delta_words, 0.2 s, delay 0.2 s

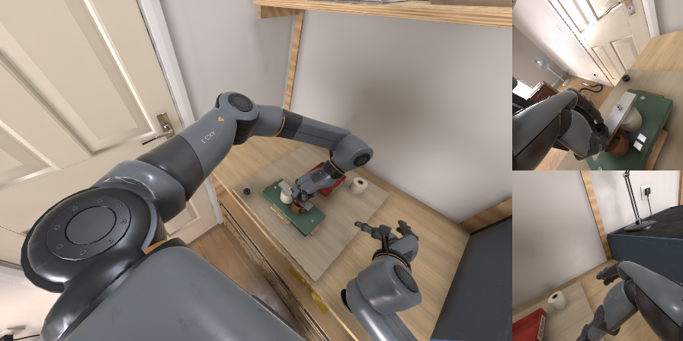R 361 474 217, 6 58 81, 100 0 -7, 96, tips 17 -13 122, 29 106 123, 6 107 125, -13 40 67. L 166 508 347, -1 100 0, 96 1 28, 20, tips 16 -28 123, 25 -66 124, 6 -64 124, -13 -42 57. Base. Camera 640, 0 73 68, 100 0 0

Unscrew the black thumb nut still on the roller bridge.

R right 0t500500500i500500500m500500500r500500500 L left 1 down 1 ccw 55 close 15t504472490i499514496m500512494r500500500
